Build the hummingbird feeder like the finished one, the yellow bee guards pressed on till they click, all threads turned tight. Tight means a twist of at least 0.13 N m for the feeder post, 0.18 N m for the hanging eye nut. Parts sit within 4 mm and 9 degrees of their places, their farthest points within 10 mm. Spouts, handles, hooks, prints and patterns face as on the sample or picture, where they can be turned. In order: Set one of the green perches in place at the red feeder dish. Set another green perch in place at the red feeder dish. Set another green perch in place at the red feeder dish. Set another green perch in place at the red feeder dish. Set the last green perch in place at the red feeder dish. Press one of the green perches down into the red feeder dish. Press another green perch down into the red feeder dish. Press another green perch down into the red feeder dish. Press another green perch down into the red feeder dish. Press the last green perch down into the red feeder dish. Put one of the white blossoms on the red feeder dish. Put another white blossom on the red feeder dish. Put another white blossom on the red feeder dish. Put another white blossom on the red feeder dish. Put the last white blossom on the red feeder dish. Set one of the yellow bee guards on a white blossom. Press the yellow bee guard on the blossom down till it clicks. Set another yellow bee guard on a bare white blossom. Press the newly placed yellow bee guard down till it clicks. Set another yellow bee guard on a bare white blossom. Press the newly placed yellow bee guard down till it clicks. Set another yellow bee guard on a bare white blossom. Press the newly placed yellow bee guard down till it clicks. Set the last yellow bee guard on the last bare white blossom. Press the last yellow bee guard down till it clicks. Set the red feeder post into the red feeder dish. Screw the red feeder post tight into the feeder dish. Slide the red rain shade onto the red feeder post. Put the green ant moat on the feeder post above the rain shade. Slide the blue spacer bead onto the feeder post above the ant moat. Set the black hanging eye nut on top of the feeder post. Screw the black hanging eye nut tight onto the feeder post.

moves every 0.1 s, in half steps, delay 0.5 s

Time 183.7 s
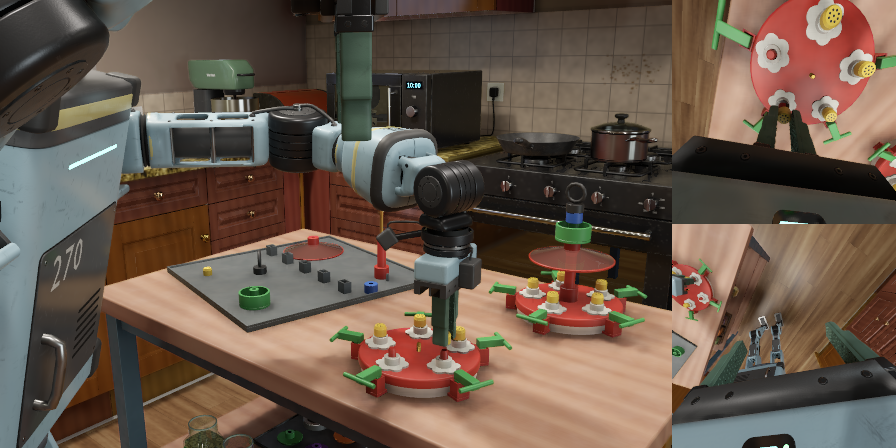C514 R505512386499600500504500400110e459492334 L537596470498600502551499586018e485531524

L501514503
L499514502
L500516500
L500516500
L500512500
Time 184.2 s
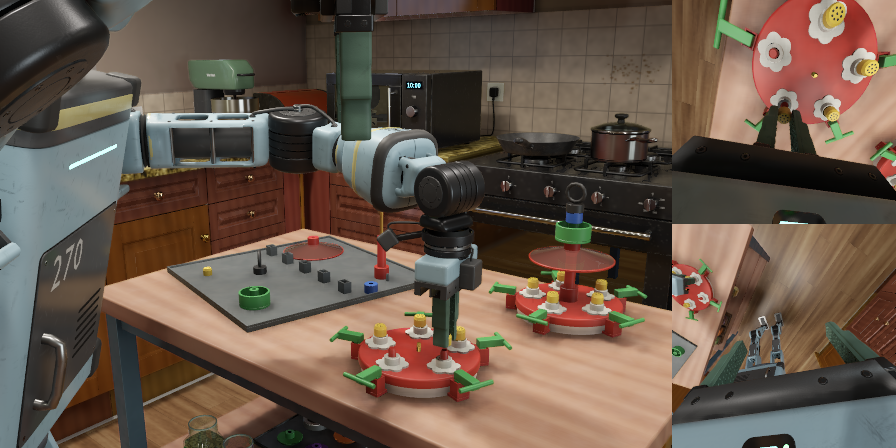C514 R505512386499600500504500400110e459492334 L537597470499600502551499586018e485531523

L500508500
L500504500
L500504500
hold
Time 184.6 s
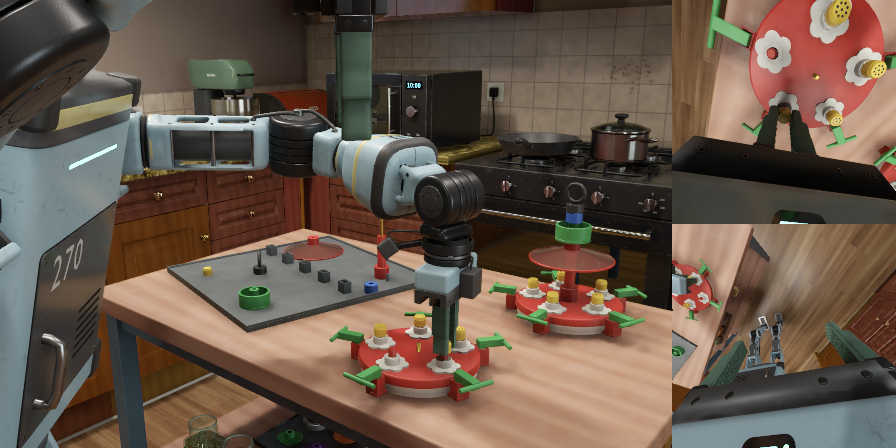C514 R505512386499600500504500400110e459492334 L537600470499600502551499586018e485533523

hold
L500504500500500500510
hold
hold
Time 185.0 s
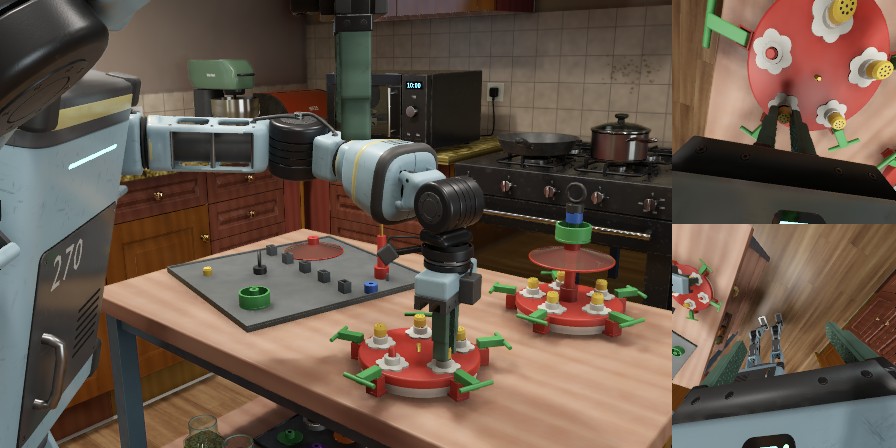C514 R505512386500600500504500400110e459492334 L537601470499600502551499586018e485534523

hold
L500492500
L500482500498500499500
L500478500
L500482500
L500488500
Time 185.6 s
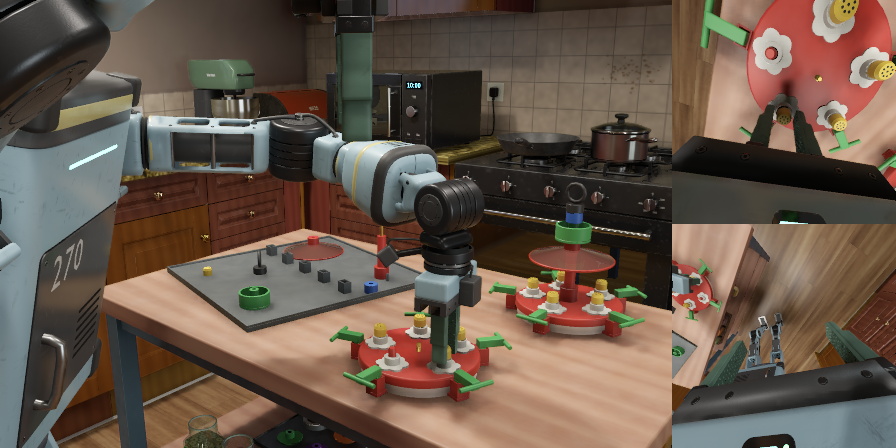C514 R505512386499600500504500400110e459492334 L537602470499600502551499586028e485535523

hold
hold
L500500500500500500472
hold
